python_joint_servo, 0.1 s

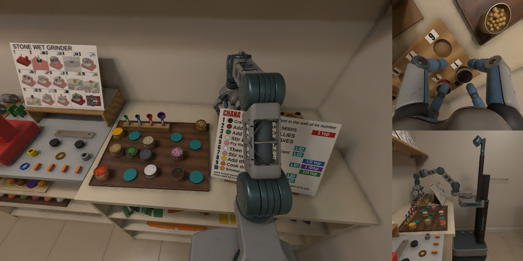R joints -5 -3 38 73 3 66 -7, 705 68 962, 5 -2 -100, 98 21 5, 68, tips 0 -43 157, 43 0 157, 0 43 157, -43 0 157. Torso joints 595. Base. Head 5 48. Camera 19 170 1566, 67 6 -74, 9 -100 0
arm.servo_j([-0.085, -0.048, 0.659, 1.277, 0.057, 1.156, -0.127])
arm.gripper.move(0.068)
arm.move_thumb(0.000, -0.043, 0.157)
arm.move_index(0.043, 0.000, 0.157)
arm.move_middle(0.000, 0.043, 0.157)
arm.move_ring(-0.043, 0.000, 0.157)
torso.move(0.595)
base.move(0.000, 0.000, 0.000)
head.move(0.089, 0.837)

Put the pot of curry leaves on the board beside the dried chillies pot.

arm.servo_j([-0.147, -0.100, 0.565, 1.431, 0.107, 1.081, -0.117])
arm.move_thumb(0.000, -0.044, 0.157)
arm.move_index(0.044, 0.000, 0.157)
arm.move_middle(0.000, 0.044, 0.157)
arm.move_ring(-0.044, 0.000, 0.157)
head.move(0.087, 0.836)
